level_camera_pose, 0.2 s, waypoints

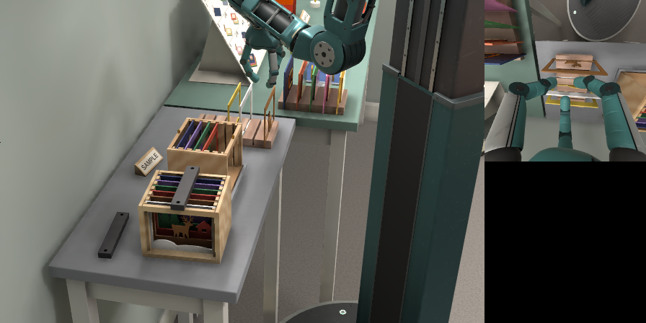R 57 710 1613, 2 100 9, -66 8 -75, 32, tips 0 -24 153, 21 12 152, -21 12 152. Base. Camera 1673, 0 51 86, 100 0 0
R514678653502600509434508425032t500500500i500500500m500500500 B500500500

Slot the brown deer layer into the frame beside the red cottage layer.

R515680654502599510433509426033
